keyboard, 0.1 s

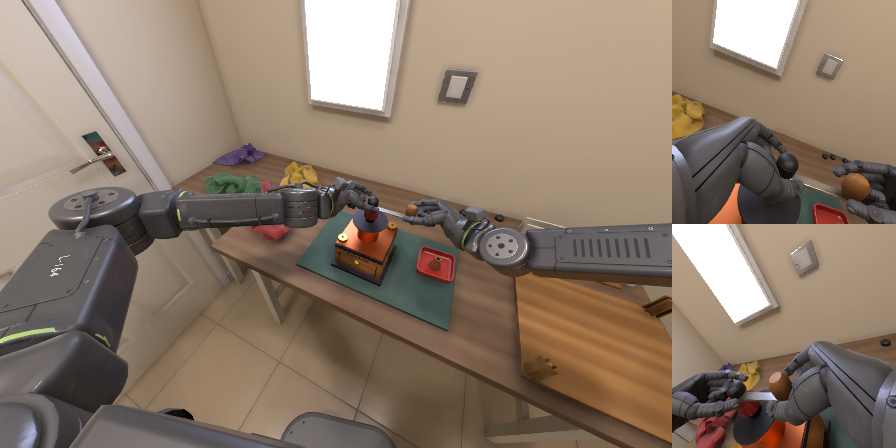R 169 346 387, -85 36 38, 41 0 91, 18, tips 12 18 104, 13 61 105, 5 36 62, -8 34 56, -18 33 50. L 90 344 422, 88 47 2, 2 1 -100, 25, tips 13 -14 105, 12 -66 105, 5 -36 62, -8 -33 56, -18 -33 50. Base. Camera 575, 0 70 71, 100 0 0

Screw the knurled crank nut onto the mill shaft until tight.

R> x1 L> d2 f1 q2 l3 x1
